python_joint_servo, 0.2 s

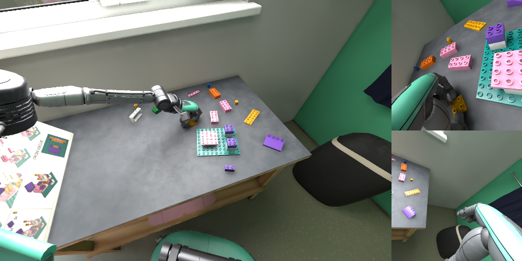R joints 65 110 -19 130 103 -76 32, 396 -339 377, 0 0 -100, 100 0 0, 96, tips 15 -12 123, 21 106 124, 4 106 125, -13 107 122, -28 104 102. L joints 97 45 -113 89 74 -27 18, 593 146 0, -1 0 -100, -80 59 1, 16, tips 17 -24 107, 17 -66 108, 7 -43 71, -10 -40 62, -21 -39 56. Torso joints 173. Base. Head 12 40. Camera 174 18 508, 59 16 -79, 20 -98 -5
right.servo_j([1.127, 1.919, -0.336, 2.263, 1.801, -1.319, 0.560])
right.gripper.move(0.096)
right.move_thumb(0.015, -0.012, 0.123)
right.move_index(0.021, 0.106, 0.124)
right.move_middle(0.004, 0.106, 0.125)
right.move_ring(-0.013, 0.107, 0.122)
right.move_little(-0.028, 0.104, 0.102)
left.servo_j([1.685, 0.782, -1.972, 1.547, 1.297, -0.471, 0.314])
left.gripper.move(0.016)
left.move_thumb(0.017, -0.024, 0.107)
left.move_index(0.017, -0.066, 0.108)
left.move_middle(0.007, -0.043, 0.071)
left.move_ring(-0.010, -0.040, 0.062)
left.move_little(-0.021, -0.039, 0.056)
torso.move(0.173)
base.move(0.000, 0.000, 0.000)
head.move(0.210, 0.697)

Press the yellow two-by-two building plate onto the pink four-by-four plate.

right.servo_j([1.126, 1.918, -0.335, 2.262, 1.800, -1.319, 0.561])
left.servo_j([1.684, 0.781, -1.972, 1.546, 1.297, -0.470, 0.313])
left.gripper.move(0.000)
left.move_thumb(0.017, -0.029, 0.105)
left.move_index(0.018, -0.060, 0.106)
left.move_middle(0.007, -0.043, 0.068)
left.move_ring(-0.010, -0.040, 0.059)
left.move_little(-0.020, -0.040, 0.055)
